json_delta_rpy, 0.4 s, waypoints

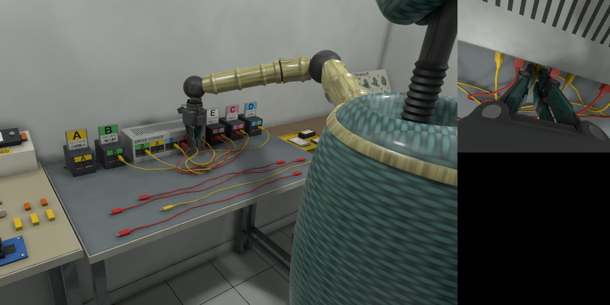R 744 -535 52, 0 0 -100, -49 -87 0, 11. Base. Camera 113 577 598, 36 -84 -41, -91 -42 6

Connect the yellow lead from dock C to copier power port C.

{"arm": {"position": {"x": 2.0, "y": -1.1, "z": 0.4}, "grip": 0.00}}
